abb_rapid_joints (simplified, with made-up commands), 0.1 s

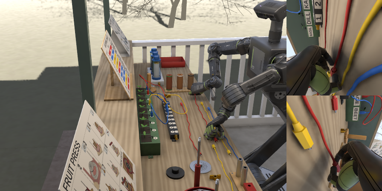R joints 63 58 -115 125 2 -102 72, 360 -366 23, 0 -74 -67, 100 -1 1, 2, tips 18 35 105, 18 58 108, 7 45 62, -10 43 55, -22 42 51. L joints 75 20 -130 114 30 -111 96, 368 217 1, 0 74 -67, -100 0 -1, 12, tips 17 -28 106, 17 -66 108, 6 -43 74, -10 -40 66, -22 -39 60. Torso joints 402. Base. Camera 814 1607 886, -4 -92 -40, -100 5 -2
T_ROB_R: MoveAbsJ [63.2,57.9,-114.8,124.6,2.1,-101.5,71.6], v10, fine, tool0;
T_ROB_R: g_MoveTo 1.8;
T_ROB_R: Set_thumb [18.4,34.9,104.7];
T_ROB_R: Set_index [18.3,58.3,107.6];
T_ROB_R: Set_middle [6.7,45.3,62.0];
T_ROB_R: Set_ring [-9.8,43.2,55.2];
T_ROB_R: Set_little [-21.9,42.0,50.6];
T_ROB_L: MoveAbsJ [75.0,20.3,-130.3,113.9,30.2,-111.1,95.8], v10, fine, tool0;
T_ROB_L: g_MoveTo 11.7;
T_ROB_L: Set_thumb [16.7,-28.1,105.7];
T_ROB_L: Set_index [17.3,-66.2,107.5];
T_ROB_L: Set_middle [5.8,-43.4,74.1];
T_ROB_L: Set_ring [-9.9,-40.1,65.8];
T_ROB_L: Set_little [-21.7,-38.9,59.6];
Set_torso [402.4];
Set_base [0.0,0.0,0.0];

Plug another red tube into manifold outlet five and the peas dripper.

T_ROB_R: MoveAbsJ [63.2,57.8,-114.7,124.4,2.2,-101.4,71.5], v10, fine, tool0;
T_ROB_R: g_MoveTo 0.0;
T_ROB_R: Set_thumb [18.5,40.7,101.6];
T_ROB_R: Set_index [20.0,49.3,102.6];
T_ROB_R: Set_middle [6.7,44.5,62.6];
T_ROB_R: Set_ring [-9.9,43.5,55.0];
T_ROB_R: Set_little [-21.6,42.0,50.6];
T_ROB_L: MoveAbsJ [75.0,19.9,-131.1,113.0,30.6,-109.8,96.1], v40, fine, tool0;
T_ROB_L: g_MoveTo 6.1;
T_ROB_L: Set_thumb [17.7,-32.1,106.2];
T_ROB_L: Set_index [18.3,-61.1,107.6];
T_ROB_L: Set_middle [6.2,-43.3,73.8];
T_ROB_L: Set_ring [-10.0,-40.0,65.8];
T_ROB_L: Set_little [-21.4,-38.9,59.6];
